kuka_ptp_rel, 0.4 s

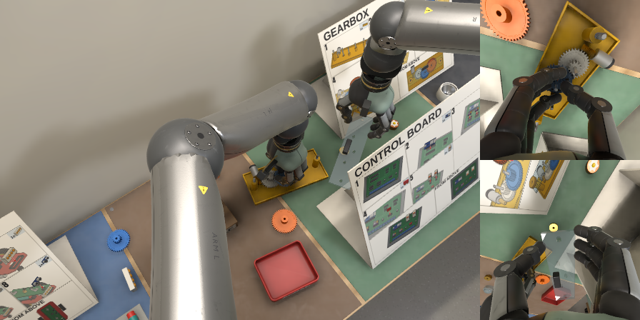R joints 97 25 -118 79 -68 11 -87, 598 -195 137, -3 -3 -100, -62 -78 4, 42, tips 0 -31 145, 23 29 146, 0 29 146, -23 29 146. L joints 87 -1 -123 65 -58 11 12, 568 -2 42, -1 0 -100, 85 52 -1, 11, tips 0 9 143, 23 0 143, 0 -19 147, -23 -3 143. Torso joints 814. Base. Camera 157 172 961, 45 -7 -89, -25 -97 -5

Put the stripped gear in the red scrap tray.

R: GRIP(27.6)
L: PTP_REL {A1 2.97, A2 0.91, A3 1.11, A4 3.28, A5 -1.71, A6 0.22, A7 1.48}
L: GRIP(0.0)
L: SET_thumb({thumb_x 0.0, thumb_y 3.0, thumb_z 2.0})
L: SET_index({index_x 0.0, index_y 0.3, index_z 0.2})
L: SET_ring({ring_x 0.0, ring_y 0.3, ring_z 0.2})
